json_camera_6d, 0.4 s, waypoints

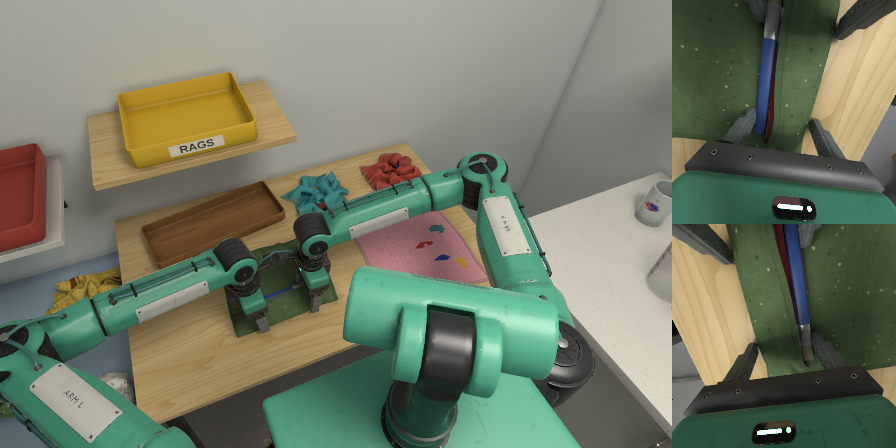R -69 166 1064, -10 70 71, -41 -68 61, 80. L -180 205 1030, 9 64 77, 41 68 -61, 80. Base. Camera 921, 1 -67 -74
{"right": {"position": [-0.069, 0.166, 1.064], "rotation": [-0.906, 0.230, -0.355, -0.411, -0.679, 0.608], "gripper": 0.080}, "left": {"position": [-0.180, 0.205, 1.030], "rotation": [0.906, -0.372, 0.200, 0.413, 0.676, -0.610], "gripper": 0.080}, "base": [0.000, 0.000, 0.000]}

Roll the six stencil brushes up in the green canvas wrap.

{"right": {"position": [-0.066, 0.171, 1.061], "rotation": [-0.909, 0.222, -0.352, -0.402, -0.689, 0.603], "gripper": 0.068}, "left": {"position": [-0.178, 0.208, 1.026], "rotation": [0.907, -0.370, 0.202, 0.413, 0.677, -0.609], "gripper": 0.068}, "base": [0.000, 0.000, 0.000]}
